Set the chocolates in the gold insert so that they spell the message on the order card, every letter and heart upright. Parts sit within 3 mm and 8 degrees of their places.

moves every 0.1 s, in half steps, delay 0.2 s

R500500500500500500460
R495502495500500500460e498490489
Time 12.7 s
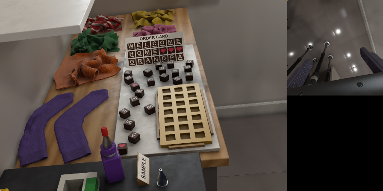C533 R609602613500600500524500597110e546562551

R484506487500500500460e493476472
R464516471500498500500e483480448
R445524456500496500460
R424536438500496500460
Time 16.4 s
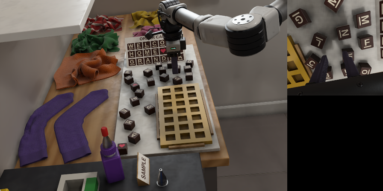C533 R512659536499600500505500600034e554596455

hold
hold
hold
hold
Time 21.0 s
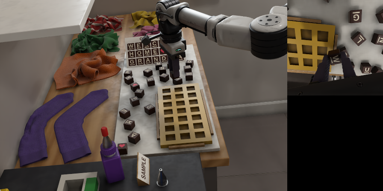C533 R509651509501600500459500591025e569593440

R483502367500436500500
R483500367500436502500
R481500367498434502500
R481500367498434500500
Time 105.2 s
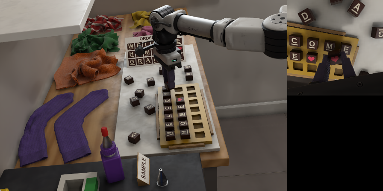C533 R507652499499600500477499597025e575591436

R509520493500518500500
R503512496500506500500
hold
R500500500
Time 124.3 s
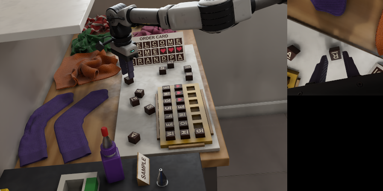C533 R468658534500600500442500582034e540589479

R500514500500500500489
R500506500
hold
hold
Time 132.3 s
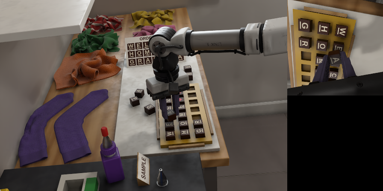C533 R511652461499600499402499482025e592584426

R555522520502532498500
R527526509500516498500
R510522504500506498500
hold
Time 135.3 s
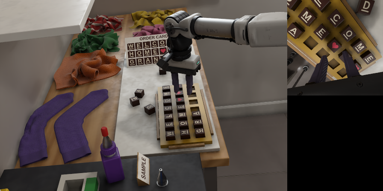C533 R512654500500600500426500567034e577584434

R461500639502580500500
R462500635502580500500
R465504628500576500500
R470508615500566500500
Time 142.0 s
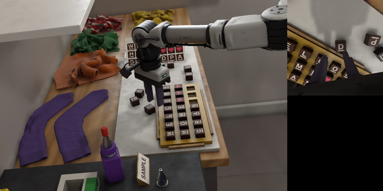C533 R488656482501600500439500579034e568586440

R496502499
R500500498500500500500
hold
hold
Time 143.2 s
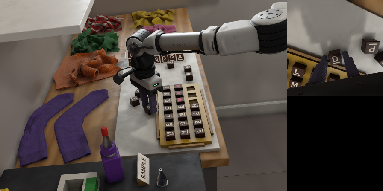C533 R486662482500600500444500583026e566589442

hold
R500498500
R500492500
R500484500
R502470500
R510460502500504500500
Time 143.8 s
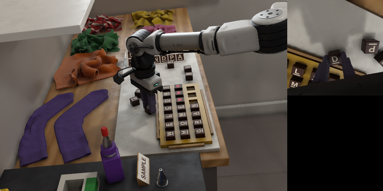C533 R486661482500600500444500583025e566588442

R534460504500516500500
R562470505500530500500
R594484510500546500500
R614492512500556498500
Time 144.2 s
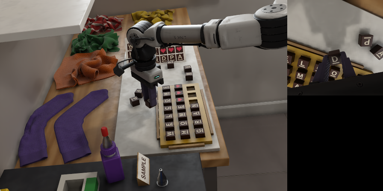C533 R490654482500600500450500587025e571584438

R620500513500558498500e579498455
R610504511502554498500
R581514510502542498500
R554522507500526498500
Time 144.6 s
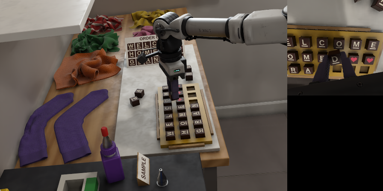C533 R512652484499600499485501599025e586583429

R526526504500512498500
R510522502
R500512500
hold
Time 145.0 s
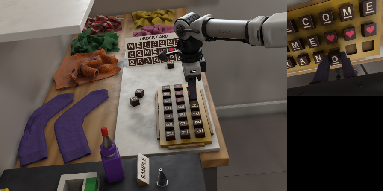C533 R521656485500600500502500600025e590584427

hold
hold
R500506500
R500512500500502500500
R500516500
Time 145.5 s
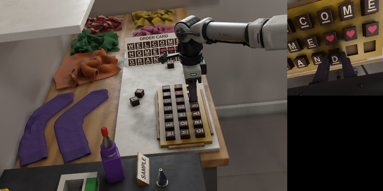C533 R521657485500600500501500600025e590585427

R500516500
R500512500
R500506500500500500506
hold
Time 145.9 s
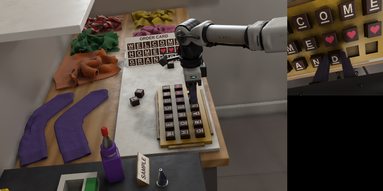C533 R521661485500600500502500600025e590586427

hold
hold
hold
R500492500
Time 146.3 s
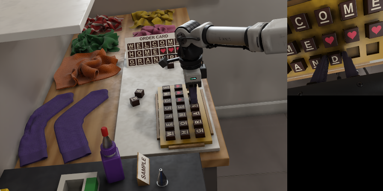C533 R521661485500600500502500600031e590586427

R494484501500498502500
R475474504500494502500
R452468510500488500503
R418474518500480498500
R388484525500472500500
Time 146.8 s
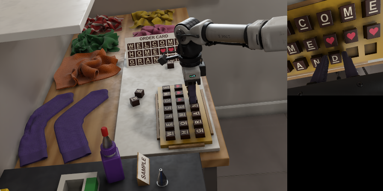C533 R517656486500600500498500600031e586584429

R369494528500468500500e398510563
R363498529498466502500e397514575
R369504528498468502500
R384506524500472502500
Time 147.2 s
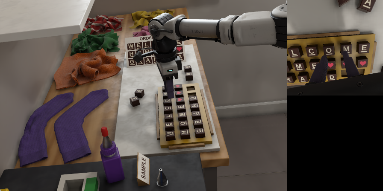C533 R496654491501600500481500598034e567586441

R416518518500480502500
R443516510500486502500
R473512503
hold
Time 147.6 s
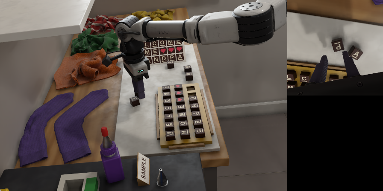C533 R476656496501600500464500593034e554587454

hold
R500500500
hold
R500506500
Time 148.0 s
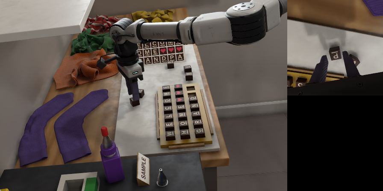C533 R473657496500600500462500593034e554588455

R500518500
R500526500
R500524502
R500514500500500500489
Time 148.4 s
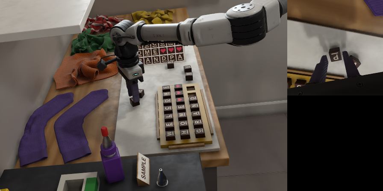C533 R473660496500600500462500593034e554589455

R500506500
hold
hold
hold
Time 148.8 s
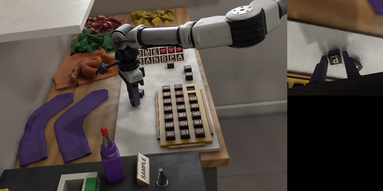C533 R473661496500600500462500593027e553590455

hold
R500496500
R500490500500498500500
R506478499500488500500
R518464499500472500500
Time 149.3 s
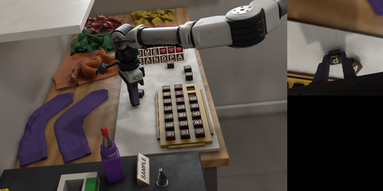C533 R473660496500600500461500592025e553590455

R533458500500448500500
R549464500500422500500
R561478500500402500500
R567488500500390500500
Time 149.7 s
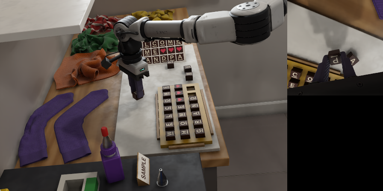C533 R481653496500600500427500569025e557586450

R569496500500386500500
R569500500502386500500e546506459
R569502500502386500500e545510463
R569500500502386500500e544508467
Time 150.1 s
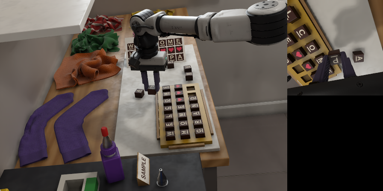C533 R493652496499600500400499508025e566585442

R569496502500386500500e539502472
R571502500500386498500
R569502500500386498500
R567502500502388500500
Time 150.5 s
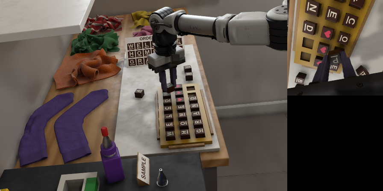C533 R507652496500600500424499435025e574586435

R563508501500398500500
R551516501500416500500
R534524502500442498500
R518524501500468500500
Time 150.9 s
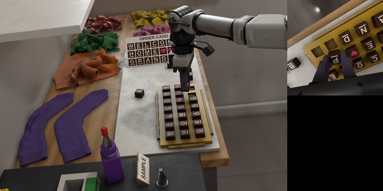C533 R520654495500600500489500401025e583588431

R508516499500486500500
hold
hold
hold
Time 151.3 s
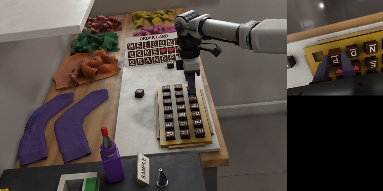C533 R522657495500600500499500400025e584590430

R498506500
R500514500500502500500
R500518500
R500516500
R500510500
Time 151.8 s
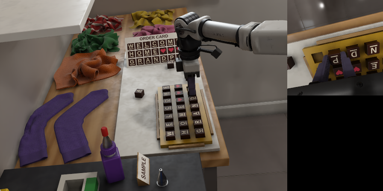C533 R522660495500600500498500400025e584591430

R500506500500500500506
hold
hold
hold
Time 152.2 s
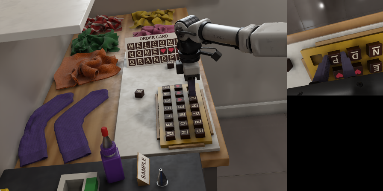C533 R522661495500600500498500400027e584591430

hold
R500492500
R496484501500496500500
R477472506500482500500
R455468512500464500503
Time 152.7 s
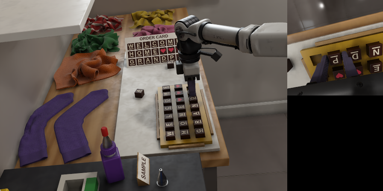C533 R521659495500600500499500400031e584591430

R423474521500440500500
R398484527500420500500
R379494532500408500500
R374500533500404500500
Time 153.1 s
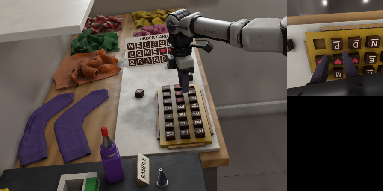C533 R508654499500600500536500407034e573590437

R381504532500406502500e417516577
R394508528498416502500
R421514521498438502500
R449516513500460502500
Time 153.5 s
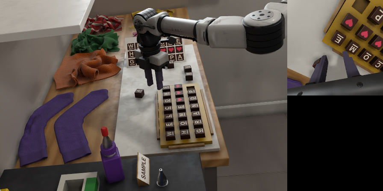C533 R484655506501600500584499446034e557592452

R477512506500480502500
hold
R498500500500500502500
hold
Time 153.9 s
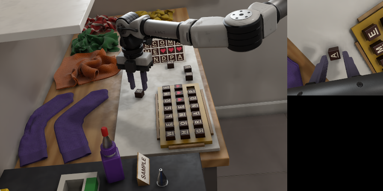C533 R478657508501600500593499463034e552593457

hold
R500512500
R500524500
R500528500
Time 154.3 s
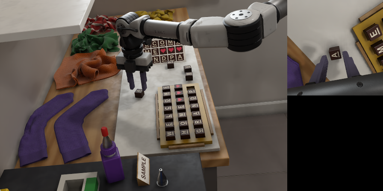C533 R477657508500600500593500463034e553593457

R500520500500502500488
hold
R502502500500500500500
R500500500
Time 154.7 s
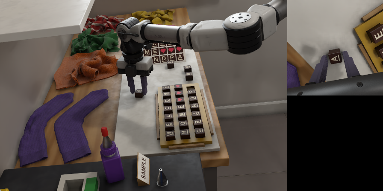C533 R477661508500600500592500462034e553595457

hold
hold
R500500500
R500494500
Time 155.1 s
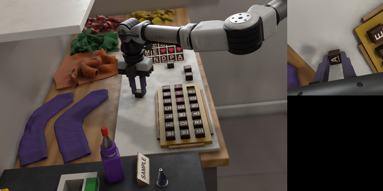C533 R478661508500600500593500462025e553595457

R504484501
R522470500500494500500
R545460500500488500500
R578460497500482500500
R602470498500476500500
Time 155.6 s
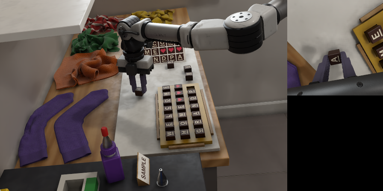C533 R482656508500600500594500466025e555593454

R621484495500472500500
R627494496502470498500
R622500497502470498500
R608504499500474498500e563516456
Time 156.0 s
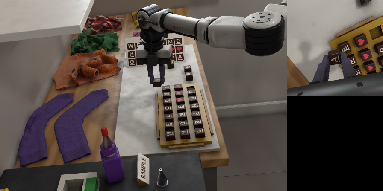C533 R501652507499600499598501480025e567592441

R580514498500480498500
R551524499500488498500
R524524500500494498500
R510520502
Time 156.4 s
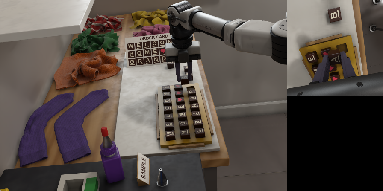C533 R520654506499600500600501497025e577596434

R502512500
hold
hold
hold
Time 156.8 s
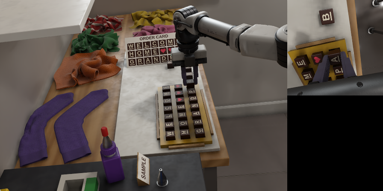C533 R522657506500600500600500498025e578597434

R500506500
R500512500
R500516500
R500514500
R500510500
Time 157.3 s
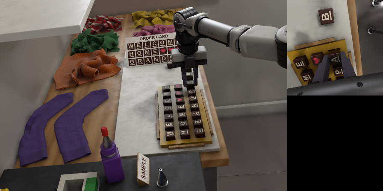C533 R522659506500600500600500498025e578598434

R500506500500500500506
hold
hold
hold
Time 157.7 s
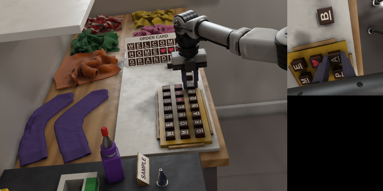C533 R522661506500600500600500498025e578598435

R498498500
R500488500
R500474500
R502452500
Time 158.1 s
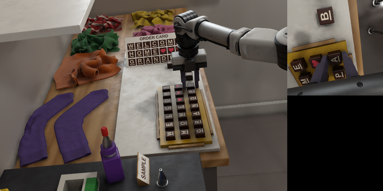C533 R522660506500600500600500498031e578598435

R504432501500500500540
R514420502500500500540
R524416504500500500540
R537424509500500500540
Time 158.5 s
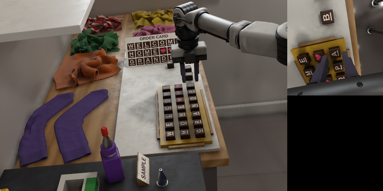C533 R523648506500600500600500498031e578592434

R545438510500500500540
R549462513500500498540
R545482512500500498539
R533494508e509506495
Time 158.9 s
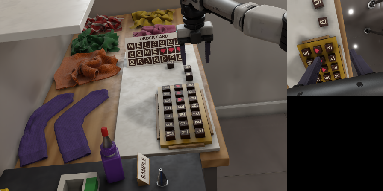C533 R532635508500600500600500498071e580586432

R522500504
hold
hold
hold
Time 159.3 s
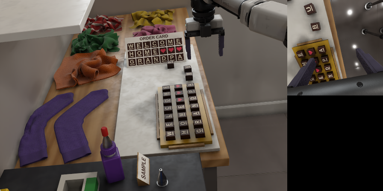C533 R537634509500600500600500498110e582586431

hold
hold
hold
hold
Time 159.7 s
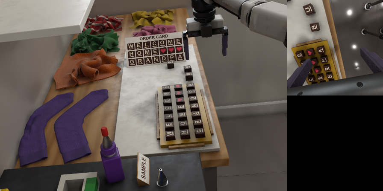C533 R537634509500600500600500498110e582586431

hold
hold
hold
hold
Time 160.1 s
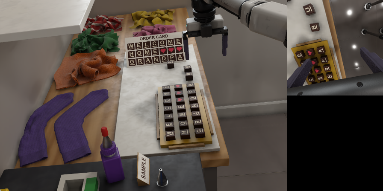C533 R537634509500600500600500498110e582586431

done
